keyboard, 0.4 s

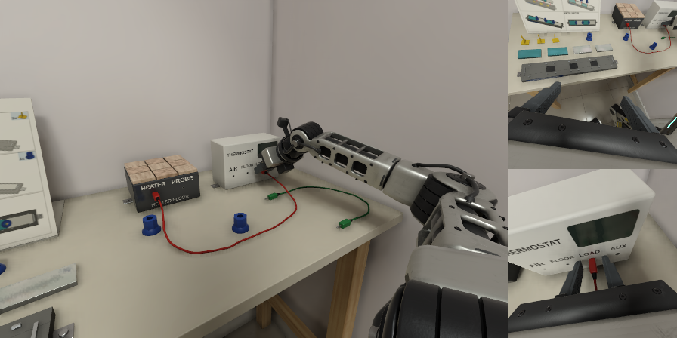R 31 246 687, -44 60 67, 83 0 55, 36. L -303 71 -98, -15 68 72, 98 3 18, 110. Base. Head -52 20. Camera 296, 0 34 94, 100 0 0

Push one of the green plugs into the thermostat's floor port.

R> d10 r17 s18 k1 q4 l2
